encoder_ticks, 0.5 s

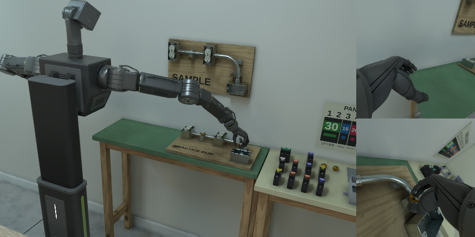R joints 75 65 -119 51 68 -31 75, 492 -669 950, 0 -1 -100, 50 -86 1, 24, tips 12 21 105, 20 57 106, 5 58 105, -8 34 54, -18 33 49. L joints 63 84 -98 123 10 -2 111, 432 217 1068, 7 -71 -70, -99 3 -14, 64, tips 13 -1 104, 18 -78 105, 3 -77 105, -11 -78 102, -23 -79 90. Torso joints 883. Base. Camera -1105 -1004 1717, 85 37 -36, 41 -91 3
2899,2789,695,2626,2822,1690,2901,24,12,21,105,20,57,106,5,58,105,-8,34,54,-18,33,49,2763,3006,936,3443,2159,2021,3313,64,13,-1,104,18,-78,105,3,-77,105,-11,-78,102,-23,-79,90,883,0,0,2048

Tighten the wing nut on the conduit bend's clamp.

2934,2804,678,2652,2817,1674,2901,24,13,21,105,20,58,106,5,58,105,-8,34,55,-18,33,50,2770,3007,930,3444,2162,2021,3311,64,12,-1,104,18,-78,105,3,-77,105,-11,-79,102,-23,-79,91,883,0,0,2048
